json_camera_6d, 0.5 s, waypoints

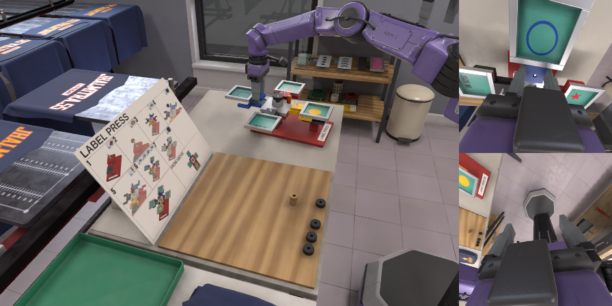R 626 -400 1022, 4 81 59, 93 -24 27, 94. L 108 -222 1265, 4 81 59, 44 -55 71, 39. Base. Camera 693, -4 -81 -59
{"right": {"position": [0.626, -0.400, 1.022], "rotation": [-0.354, -0.541, 0.763, 0.935, -0.236, 0.266], "gripper": 0.094}, "left": {"position": [0.108, -0.222, 1.265], "rotation": [-0.898, -0.230, 0.376, 0.439, -0.547, 0.713], "gripper": 0.039}, "base": [0.000, 0.000, 0.000]}

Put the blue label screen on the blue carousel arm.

{"right": {"position": [0.627, -0.400, 1.022], "rotation": [-0.354, -0.541, 0.763, 0.935, -0.236, 0.266], "gripper": 0.094}, "left": {"position": [0.109, -0.211, 1.273], "rotation": [-0.898, -0.231, 0.375, 0.439, -0.548, 0.713], "gripper": 0.029}, "base": [0.000, 0.000, 0.000]}
